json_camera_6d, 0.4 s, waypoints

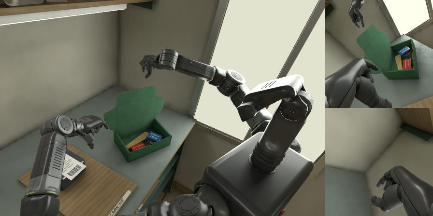R -86 -177 988, -30 53 79, -37 -83 41, 14, tips 15 26 124, 15 67 126, 6 44 74, -10 40 66, -22 39 60. L -259 117 808, 4 64 76, -42 71 -57, 60, tips 15 4 124, 15 -98 125, 7 -44 74, -10 -40 66, -21 -39 60. Base. Camera 1621, 14 -80 -58
{"right": {"position": [-0.086, -0.177, 0.988], "rotation": [-0.876, 0.171, -0.450, -0.375, -0.830, 0.414], "gripper": 0.014, "thumb": [0.015, 0.026, 0.124], "index": [0.015, 0.067, 0.126], "middle": [0.006, 0.044, 0.074], "ring": [-0.010, 0.040, 0.066], "little": [-0.022, 0.039, 0.060]}, "left": {"position": [-0.259, 0.117, 0.808], "rotation": [0.908, 0.296, -0.298, -0.418, 0.706, -0.571], "gripper": 0.060, "thumb": [0.015, 0.004, 0.124], "index": [0.015, -0.098, 0.125], "middle": [0.007, -0.044, 0.074], "ring": [-0.010, -0.040, 0.066], "little": [-0.021, -0.039, 0.060]}, "base": [0.000, 0.000, 0.000]}

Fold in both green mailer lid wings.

{"right": {"position": [-0.079, -0.177, 0.980], "rotation": [-0.876, 0.170, -0.452, -0.373, -0.833, 0.408], "gripper": 0.014, "thumb": [0.015, 0.026, 0.124], "index": [0.015, 0.067, 0.126], "middle": [0.006, 0.044, 0.075], "ring": [-0.010, 0.040, 0.065], "little": [-0.021, 0.039, 0.060]}, "left": {"position": [-0.254, 0.117, 0.801], "rotation": [0.907, 0.302, -0.294, -0.420, 0.707, -0.569], "gripper": 0.060, "thumb": [0.015, 0.005, 0.124], "index": [0.015, -0.098, 0.125], "middle": [0.007, -0.043, 0.073], "ring": [-0.010, -0.041, 0.065], "little": [-0.021, -0.039, 0.060]}, "base": [-0.063, -0.022, 0.113]}
